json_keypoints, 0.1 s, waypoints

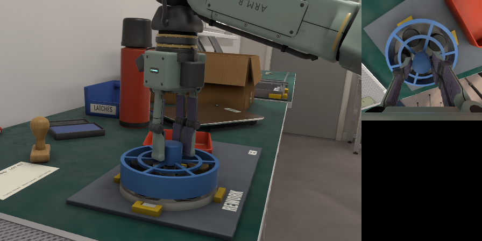R 578 371 81, 0 0 -100, -21 -98 0, 42. Camera 285 819 247, 51 -83 -23, -84 -54 6
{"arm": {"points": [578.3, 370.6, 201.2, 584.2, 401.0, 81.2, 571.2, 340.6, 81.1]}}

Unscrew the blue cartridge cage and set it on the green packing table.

{"arm": {"points": [578.6, 370.6, 201.9, 580.3, 381.5, 81.9, 575.7, 360.1, 81.9]}}
